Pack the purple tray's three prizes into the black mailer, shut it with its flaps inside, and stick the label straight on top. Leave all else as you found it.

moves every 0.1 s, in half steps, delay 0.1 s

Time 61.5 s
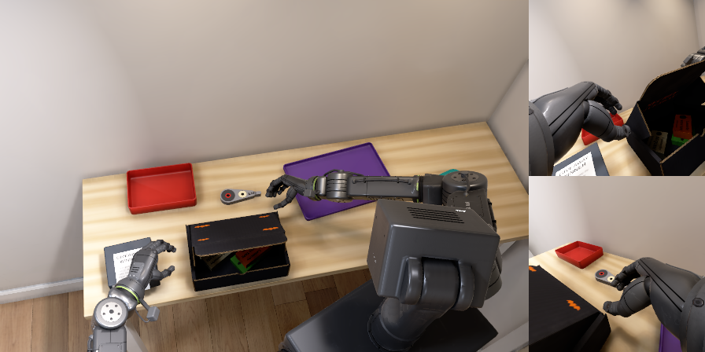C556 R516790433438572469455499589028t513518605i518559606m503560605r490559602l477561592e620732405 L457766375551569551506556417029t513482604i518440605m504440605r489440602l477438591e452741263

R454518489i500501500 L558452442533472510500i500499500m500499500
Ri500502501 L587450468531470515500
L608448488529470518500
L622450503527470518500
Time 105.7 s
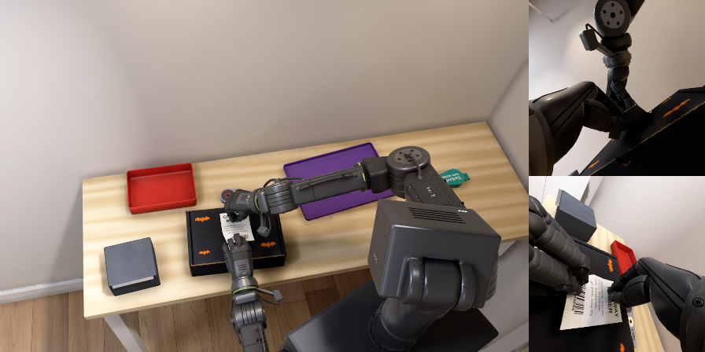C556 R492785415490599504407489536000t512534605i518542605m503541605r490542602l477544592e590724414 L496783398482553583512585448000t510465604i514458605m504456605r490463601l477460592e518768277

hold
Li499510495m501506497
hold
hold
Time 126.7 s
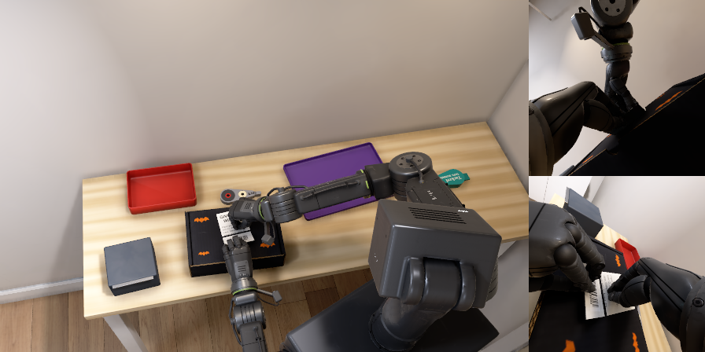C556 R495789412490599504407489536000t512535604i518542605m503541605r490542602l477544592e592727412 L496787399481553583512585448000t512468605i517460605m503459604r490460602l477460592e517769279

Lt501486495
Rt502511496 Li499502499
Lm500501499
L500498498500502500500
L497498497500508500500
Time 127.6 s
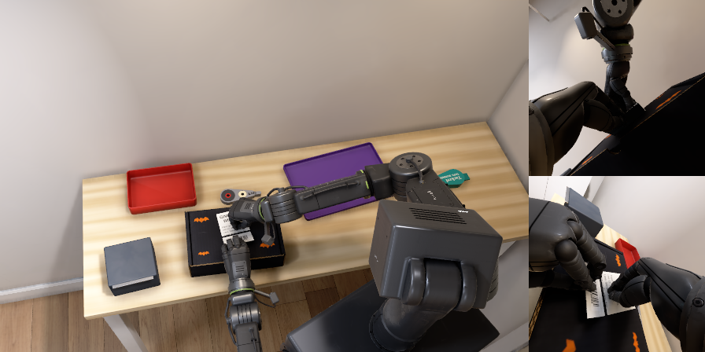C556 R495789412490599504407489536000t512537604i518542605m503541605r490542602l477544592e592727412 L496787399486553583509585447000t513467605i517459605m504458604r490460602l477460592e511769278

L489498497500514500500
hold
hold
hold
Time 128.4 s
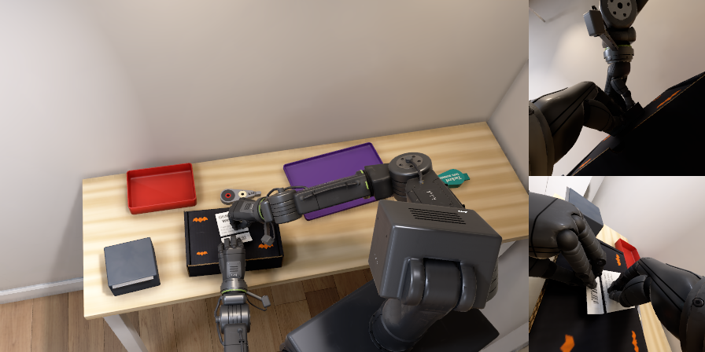C556 R495789412490599504407489536000t512537603i518542605m503541605r490542602l477544592e592727412 L494787399493554584504584447000t513467605i518457606m504458605r490460601l477460592e502769277

L500494502t500502500i500498501m500498500r500498500l500498500
L501492504t500502500m500497500r500497500l500497500
L501492504t500503500i500497500m500496500r500497500l500496500
L501490504t500508499i500489500m500491500r500490500l499488500
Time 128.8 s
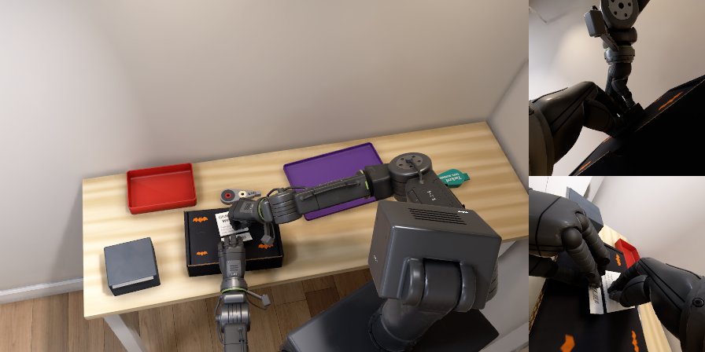C556 R495789412490599504407489536000t512538603i518542605m503541605r490542602l477544592e592727412 L494786399493553584504585447001t513469605i518455606m504456605r490458601l477458592e502769277

L501488504t500508499r500490501l499490500
L499486506t500507499i500494500r500492501l500494500
L499486506i500500499l500495500
hold
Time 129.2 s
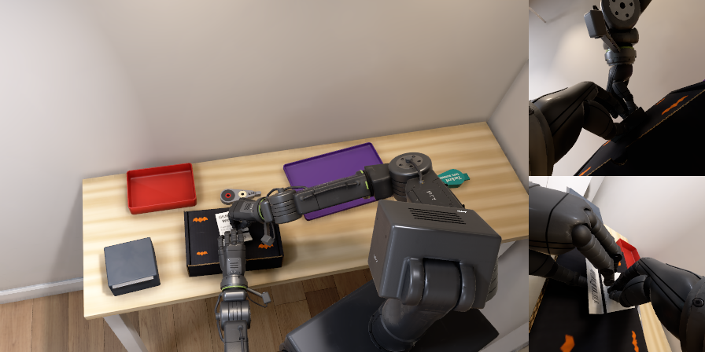C556 R495789412490599504407489536000t512538603i518542605m503541605r490542602l477544592e592727412 L494785400493553584504585447019t513478604i518445606m504448605r490448602l476448592e502769278

Lt499499499r499499500
L500496498t500497499
Lm500499500
Lt500496500
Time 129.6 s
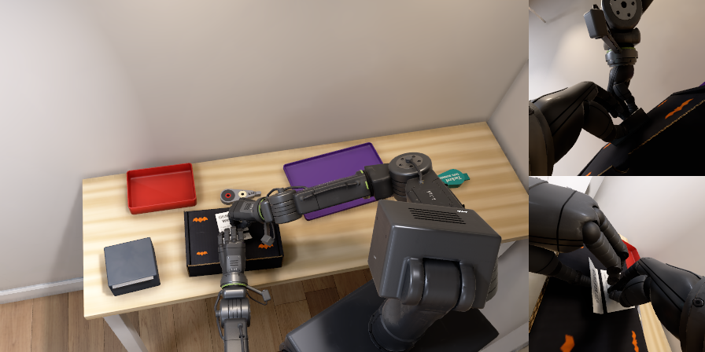C556 R495789412490599504407489536000t512538603i518542605m503541605r490542602l477544592e592727412 L494784401493553584504585447020t513480604i518447605m504448605r489447602l476444592e502769278

Lt500495500
Lt500495500
Lt500495500
hold
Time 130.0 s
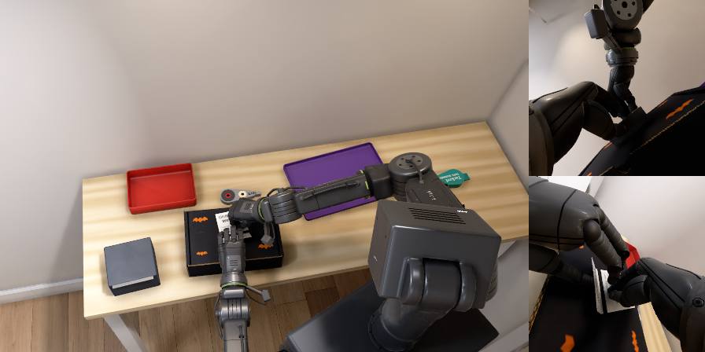C556 R495789412490599504407489536000t512538603i518542605m503541605r490542602l477544592e592727412 L494783401493553585504585447018t513477604i518447605m504447605r489447602l476444592e502769278

hold
hold
Lt500499500
hold
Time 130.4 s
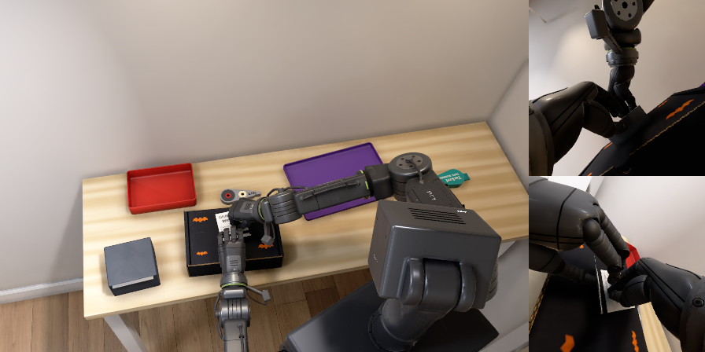C556 R495789412490599504407489536000t512538603i518542605m503541605r490542602l477544592e592727412 L494783401493553585504585447015t513474604i518447605m504447605r489447602l476444592e502769278

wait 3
L504500483
L506500468
L507500455
L507502453
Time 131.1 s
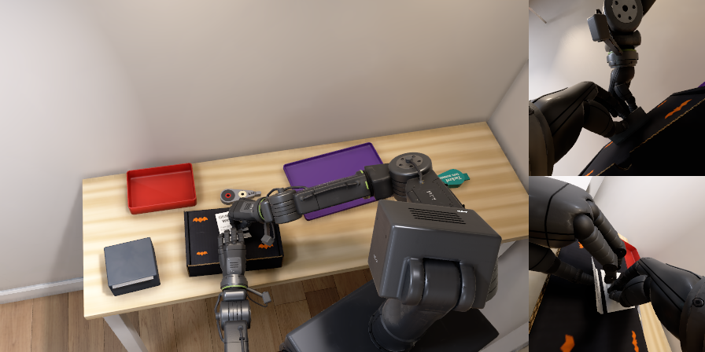C556 R495789412490599504407489536000t512538603i518542605m503541605r490542602l477544592e592727412 L495783399493553584504585447015t513474605i518447605m504447605r489447602l476444592e502769276

L504500466
hold
hold
hold
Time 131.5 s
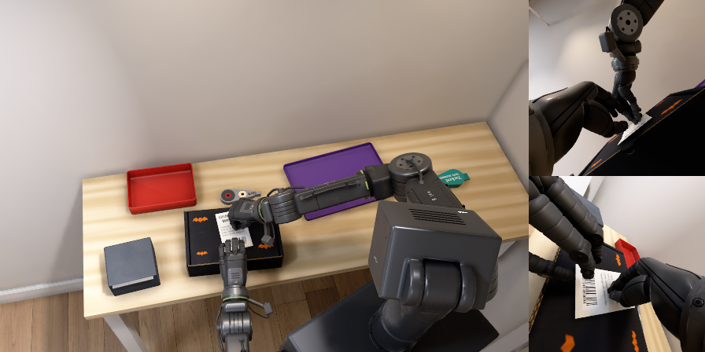C556 R495789412490599505407489536000t512538603i518542605m503541605r490542602l477544592e592727412 L496783393493553584504585447015t513474605i518447605m504447605r489447602l476444592e503768271

hold
hold
R500496500t501504498i499497499m500502500r499503501l499503501 L481490474t500506500i500494500m500495500r500494500l500495500
R500486498500502498500t501486503i501514503m499515503r499516503l497516502 L461482450t500512500i500488500m500489500r500488500l500489500
R490482492498512499500t500466503i501531502m499532503r499533501l499532499 L440472439t500512500i500489500m500489500r501490500l500489500
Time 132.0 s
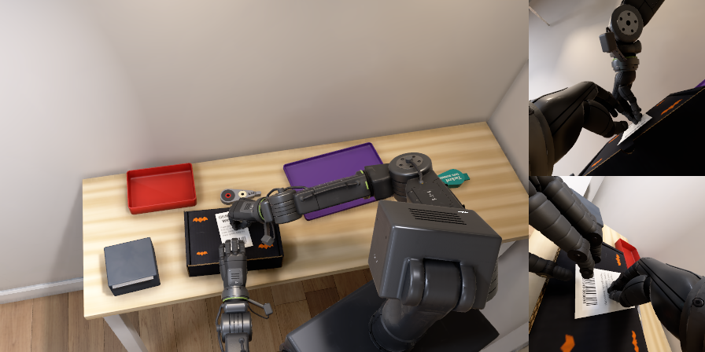C556 R495789412490599504407489536000t512538603i518543606m503541605r489543603l476544592e592727412 L495783392493553584504585447017t513475605i518446605m504445605r489445602l477443592e502768270

R480482486498524499500t501461501i500536500m501537500r500533499l501533496 L426466442i500493500r500493500
R480488486497536497500t500472498i498524497r501521498e465514490 L416460453r500497500
R488494493497542497500i498513497r501511498l502509496 L408458461
R495498495497544497500m500504499l501503498 L405456466
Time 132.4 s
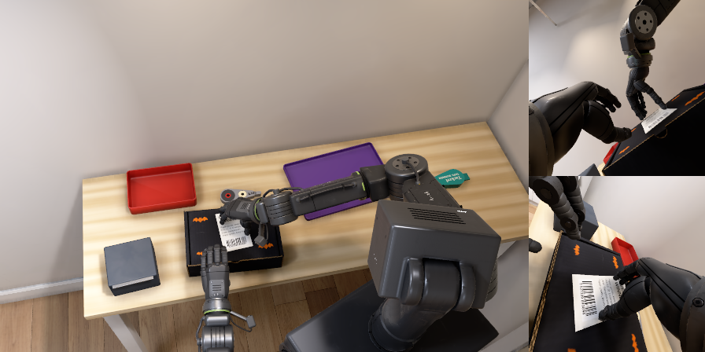C556 R493787410492600504412491546064t513501606i518577607m503579606r489578604l476580590e589728411 L484778383493553584504585447039t513487605i518435605m504435605r489434602l477432592e493764260

R500500498497544497500 L408458471
R500498498499544494500 L435468479
R501500498499540494500
R500506498499528496500
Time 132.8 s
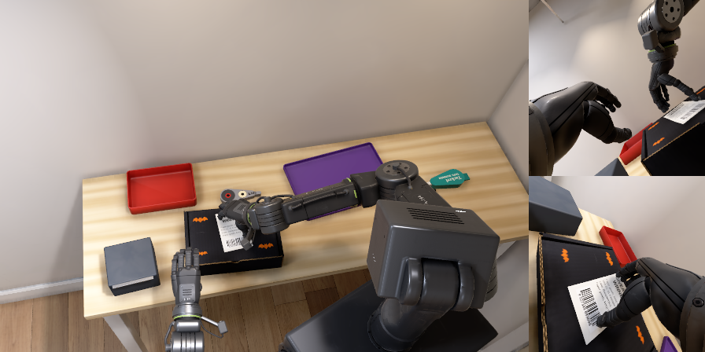C556 R492787410495600503426494567073t512496604i517583605m503582606r489583603l477580590e585731409 L469772378493553584504585447040t512487605i518435605m504435605r489434602l477432592e480758255

R502514500500516498500
R502520500
R502520500
R502514500
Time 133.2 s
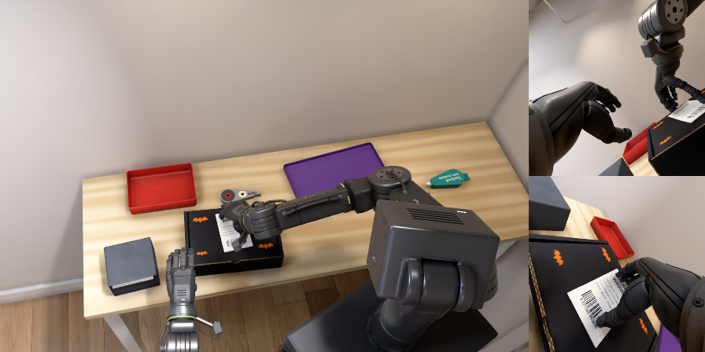C556 R492789410497600503435496576074t512496604i517583605m503582606r489583603l477580590e582734407 L467771377493553584504585447040t512487605i518435605m504435605r489434602l477432592e479758255

hold
hold
hold
hold
hold
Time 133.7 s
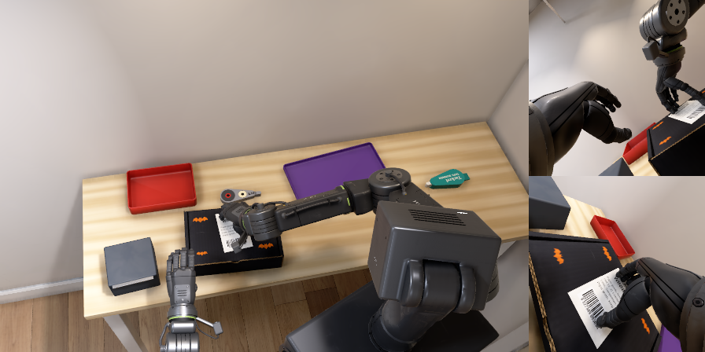C556 R492790410497600504436495576074t512496604i517583605m503582605r489583603l477580590e582734407 L467771377493553585504585447040t513487605i518435605m504435605r489434602l477432592e479758255

L502500501
Rt501500501m500501501
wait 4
R504488499t501494498i500504499m501508500r500506500l500506497
R508468500t501493498m501509500e507482513
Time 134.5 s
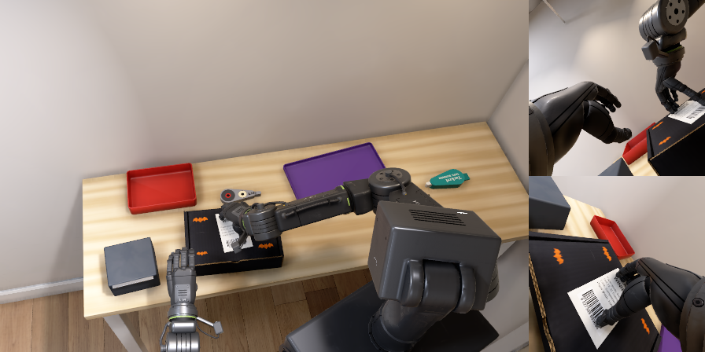C556 R492789410497600504436495576073t513496605i517583605m503582605r489583603l477580590e582734407 L468771377493553585504585447040t512487605i518435605m504435605r489434602l477432592e479758255

R534448504t500492498i500504500m501509500l499505497e532472523
R564438507t500498499m500501499e561466528
R593438510t499501501m499497500e589464527
R609438514e605462524 L504498499
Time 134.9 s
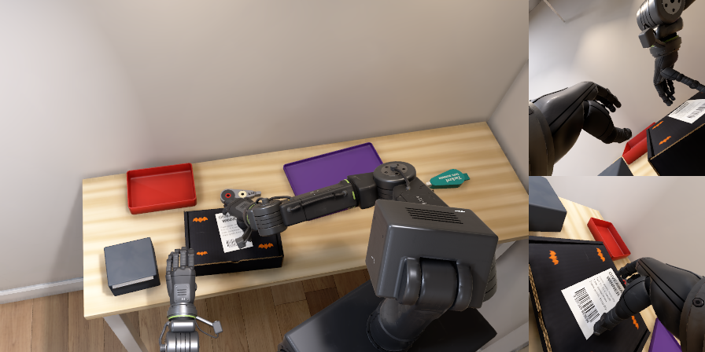C556 R496783411497600503435496576080t513488603i517588605m504591605r489588603l477584588e586731410 L467771378493553585504585447040t512487605i518435605m504435605r489434602l477432592e479758255

R617440514e613458517
R613444515e612456511
R581460509
R545478505
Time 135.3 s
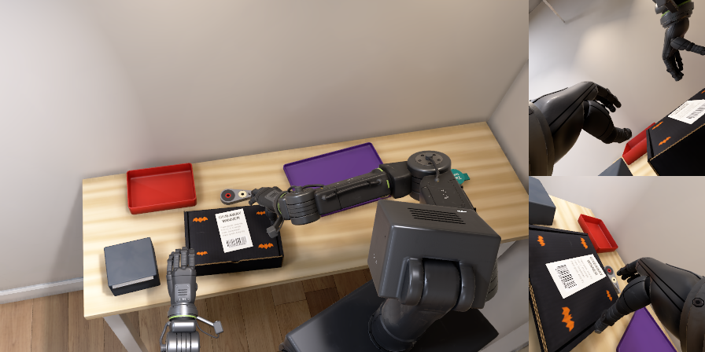C556 R514773413497600504435495576080t513491603i517588605m503588605r489588603l477584588e604725413 L468771378493553585504585447040t513487605i518435605m504435605r489434602l477432592e479758255

hold
R504498499
L500500498
hold
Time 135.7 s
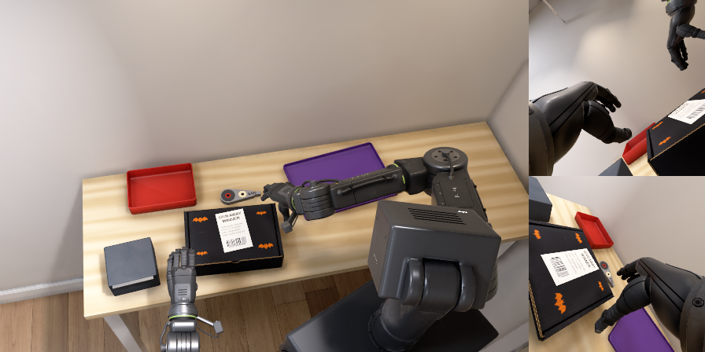C556 R519771414497600503435496576080t512491603i517588605m503588605r489588603l477584588e609722413 L467771378493553584504585447040t513487605i518435605m504435605r489434602l477432592e479758256

hold
hold
R502500500
hold
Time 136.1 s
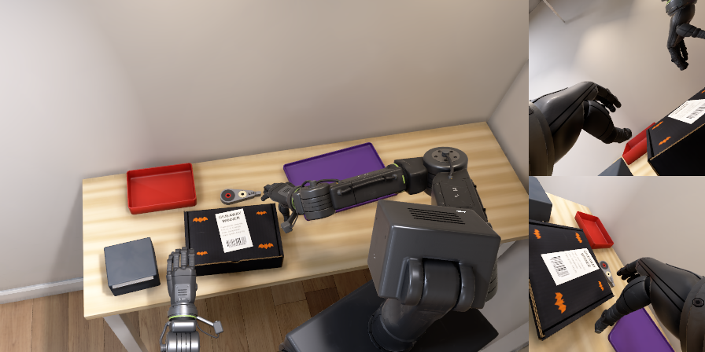C556 R519771414497600503435496576080t512491603i517588605m503588605r489588603l477584588e609722413 L468771378493553585504585447040t513487605i518435605m504435605r489434602l477432592e479758255

hold
hold
hold
hold
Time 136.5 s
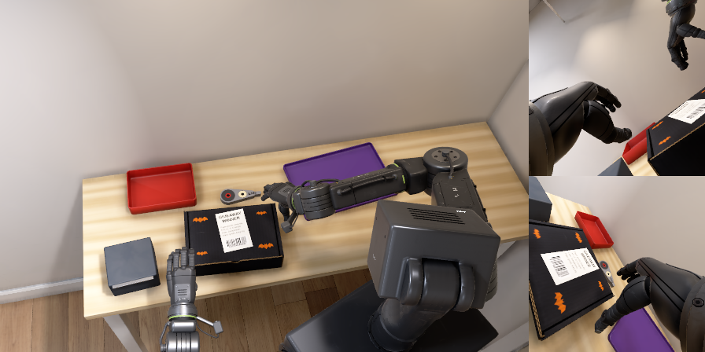C556 R519771414497600503435496576080t512491603i517588605m503588605r489588603l477584588e610722413 L467771378493553584504585447040t513487605i518435605m504435605r489434602l477432592e479758255

done
